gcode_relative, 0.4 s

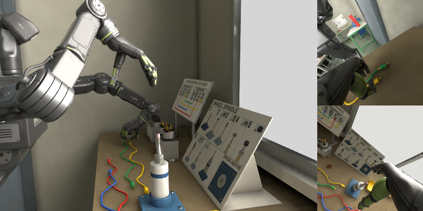R 431 -264 368, 0 0 -100, 100 0 0, 96, tips 15 -12 123, 21 106 124, 4 106 125, -13 107 122, -28 104 102. L 455 317 27, -13 15 -98, 99 -2 -13, 9, tips 18 -30 105, 18 -64 107, 6 -43 74, -10 -40 65, -22 -39 59. Base. Camera 352 -1050 418, 19 97 -15, 98 -20 -3

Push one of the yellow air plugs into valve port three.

T2 G91 G1 X4.4 Y-1.3 Z-3.1 A-0.1 B-1.6 C0.3 S12.9
